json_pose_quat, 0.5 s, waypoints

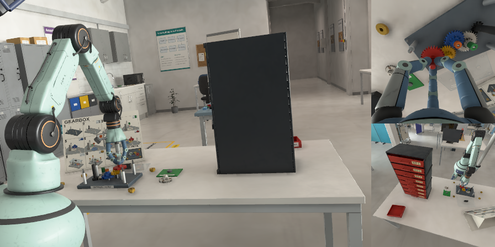R 399 179 102, 0 0 -100, 56 83 0, 7, tips 0 -12 146, 10 5 146, -10 5 146. Base. Camera -524 -1008 472, 75 64 -16, 63 -77 -12
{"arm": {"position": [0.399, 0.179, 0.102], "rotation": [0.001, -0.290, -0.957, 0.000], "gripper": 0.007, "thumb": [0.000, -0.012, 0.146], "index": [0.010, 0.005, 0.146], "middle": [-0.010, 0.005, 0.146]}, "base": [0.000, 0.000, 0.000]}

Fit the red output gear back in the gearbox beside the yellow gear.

{"arm": {"position": [0.399, 0.179, 0.093], "rotation": [0.000, -0.290, -0.957, 0.000], "gripper": 0.000, "thumb": [0.000, -0.003, 0.141], "index": [-0.003, -0.002, 0.138], "middle": [0.003, -0.002, 0.138]}}
